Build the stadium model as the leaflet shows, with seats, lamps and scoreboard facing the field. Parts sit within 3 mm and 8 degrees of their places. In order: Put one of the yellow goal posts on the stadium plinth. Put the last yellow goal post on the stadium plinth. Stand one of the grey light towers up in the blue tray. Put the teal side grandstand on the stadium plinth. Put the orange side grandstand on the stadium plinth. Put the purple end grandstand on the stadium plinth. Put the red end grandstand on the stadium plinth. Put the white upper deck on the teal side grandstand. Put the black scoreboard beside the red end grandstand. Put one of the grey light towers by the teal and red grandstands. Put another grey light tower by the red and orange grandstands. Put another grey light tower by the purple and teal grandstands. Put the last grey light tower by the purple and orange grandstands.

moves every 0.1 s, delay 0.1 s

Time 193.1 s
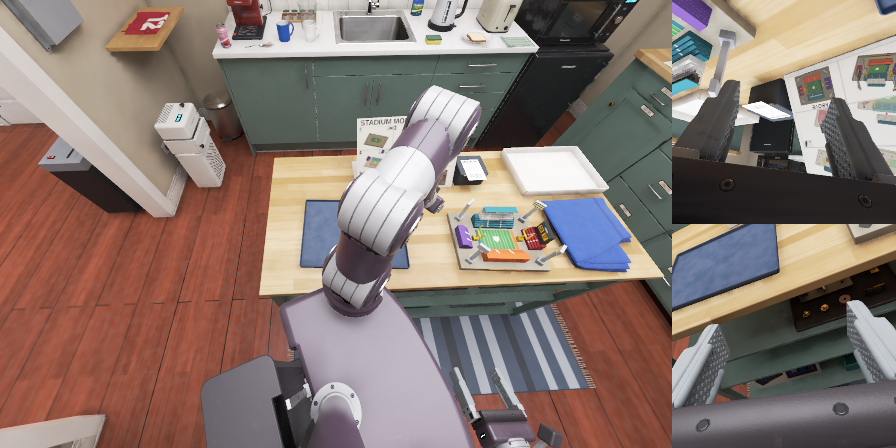C559 R582666251493540591598519499094e620584196 L580666375546577545431500572067e540560333 E567560

hold
hold
L501501503
hold
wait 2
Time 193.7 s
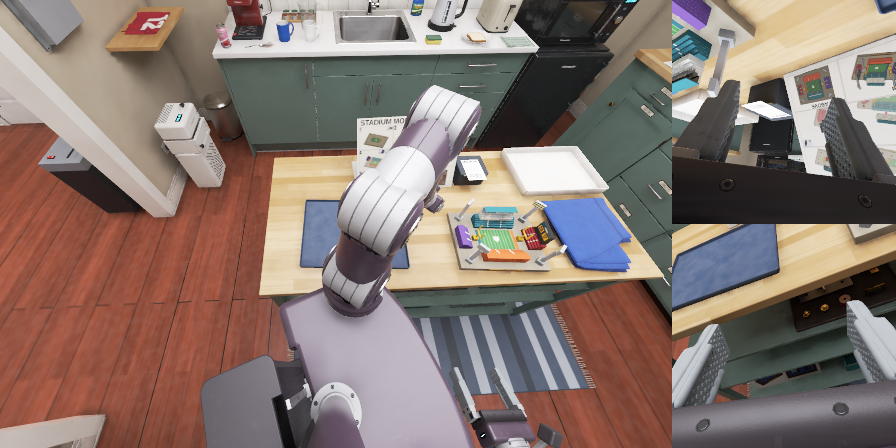C559 R582666251493540591598519499094e620584196 L580666375546576545431500572067e540560333 E567560

hold
hold
hold
hold
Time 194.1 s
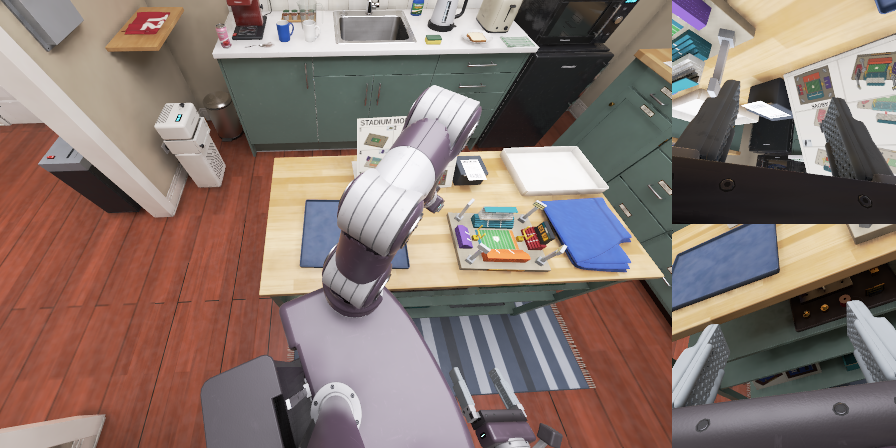C559 R582666251493540591598519499094e620584196 L580666375546576545431500572067e540560333 E567560

hold
hold
hold
hold
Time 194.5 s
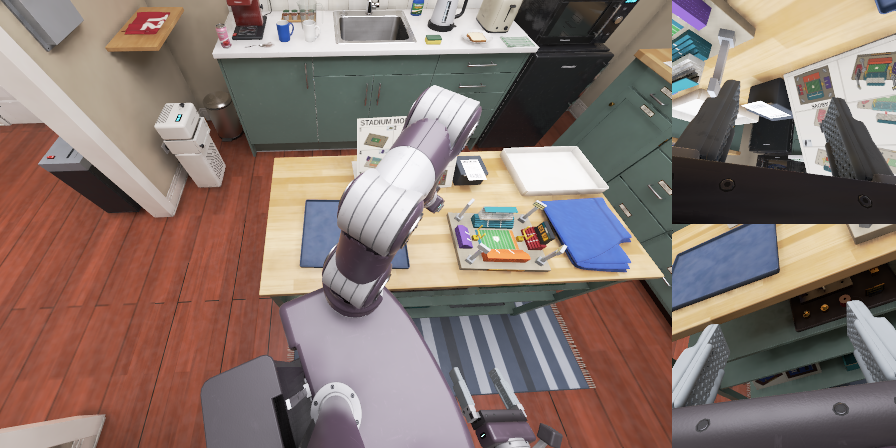C559 R582666251493540591598519499094e620584196 L580666375546576545431500572067e540560333 E567560

done
